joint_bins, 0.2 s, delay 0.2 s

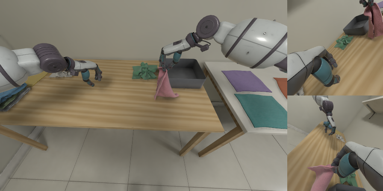R joints 108 52 -78 100 107 -56 -32, 738 -129 1035, 4 11 -99, 29 95 12, 0, tips 18 50 151, 30 64 155, 6 59 152. L joints 120 70 -102 117 64 -45 32, 706 291 965, 9 1 -100, -90 42 -8, 31, tips 22 -33 153, 30 -84 154, 6 -84 154. Torso joints 443. Base. Head 0 49. Camera 212 0 1396, 66 0 -75, 0 -100 0

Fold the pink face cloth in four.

137 126 125 132 121 132 149 0 128 128 128 128 128 128 128 128 128 128 128 128 128 128 128 128 67 128 128 128 128 128 128 128 128 128 128 128 128 128 128 128
